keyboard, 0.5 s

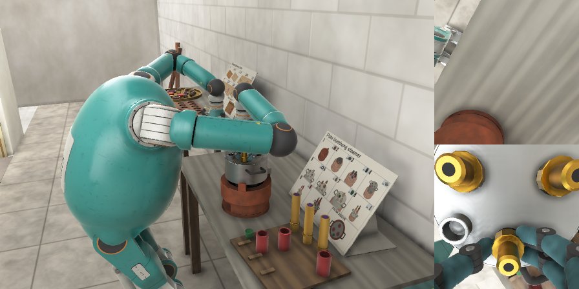R 88 541 1247, 1 100 1, 99 -1 -13, 21, tips 0 -20 144, 12 17 146, -12 19 146. L -11 579 1503, 0 100 2, 67 -1 74, 126, tips 0 95 132, 12 -93 134, -12 -93 134. Base. Camera 769, -1 37 93, 100 2 0

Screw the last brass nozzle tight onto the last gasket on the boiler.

R> r5 w2 x15
